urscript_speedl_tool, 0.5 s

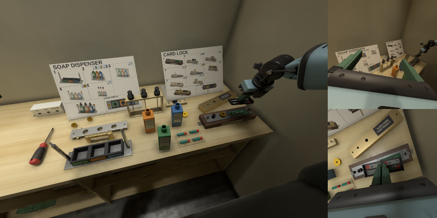R 385 402 484, -3 94 33, 99 0 10, 2. L -365 133 206, 44 7 90, 88 14 -45, 110. Base. Head -14 44. Camera 554, 0 70 71, 100 0 0

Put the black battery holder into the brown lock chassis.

speedl(in_tool([-0.034, 0.056, 0.120, 0.08, 0.01, -0.23]), a=5) # right
rq_move(247) # right
speedl(in_tool([0.000, 0.000, 0.000, 0.00, 0.00, 0.00]), a=5) # left
rq_move(0) # left
set_base([0.000, 0.000, 0.000])
set_head([0.00, 0.00])
